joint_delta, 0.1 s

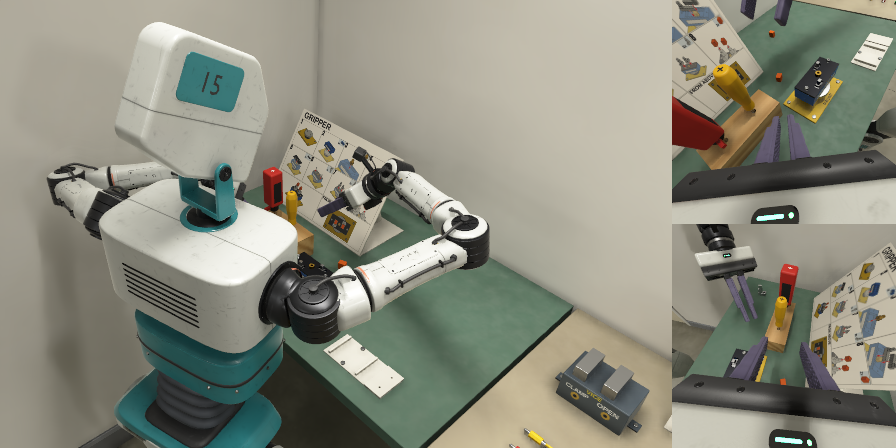R joints 101 35 -102 90 -53 44 -39, 537 15 205, 12 72 -68, 98 -17 0, 60. L joints 45 68 -51 120 -90 53 -22, 454 162 111, 31 -62 -72, -89 -45 0, 14. Torso joints 402. Base. Camera -569 -616 1068, 71 39 -59, 51 -86 4

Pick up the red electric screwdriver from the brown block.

R515423486478471445584500 L474556512477511471503500 B500500500
